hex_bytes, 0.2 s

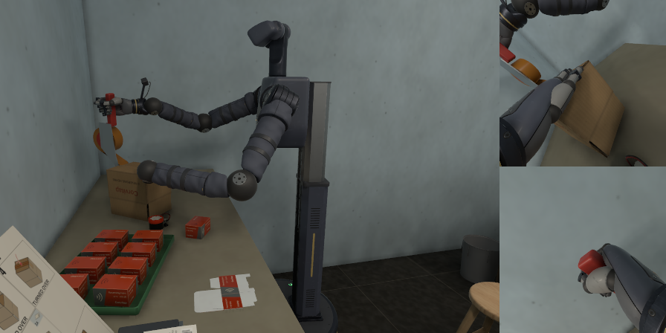R -580 88 1273, -44 8 -90, -90 -13 42, 0, tips 20 60 108, 20 40 77, 4 27 75, -8 25 75, -19 27 76. L -362 397 1211, -15 87 48, 23 50 -84, 29, tips 56 -104 74, 27 -143 97, 4 -154 102, -17 -145 98, -40 -123 85. Base. Camera 1320, 0 25 97, 100 -1 0

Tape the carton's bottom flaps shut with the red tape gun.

8777CF7F780080E7B5FFF800800800800800800800800800800800800800800800800800800800800800D9680080080080180D808800800800800800800800800800800800800
